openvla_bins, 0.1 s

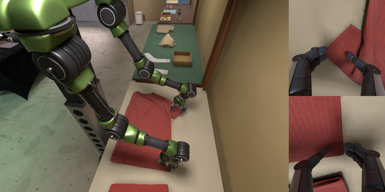R 143 427 854, 12 70 71, 98 4 -21, 44, tips 0 -31 146, 12 30 146, -12 30 147. L 280 115 1133, 11 70 71, -98 -5 20, 49, tips 0 34 146, 12 -33 147, -12 -33 147. Base. Camera 1748, -5 -69 -72

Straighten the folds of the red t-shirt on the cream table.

128 129 129 128 126 130 89 128 128 128 128 128 128 128 128 128 128 130 130 128 127 129 100 128 128 128 128 128 128 128 128 128 128 128 128
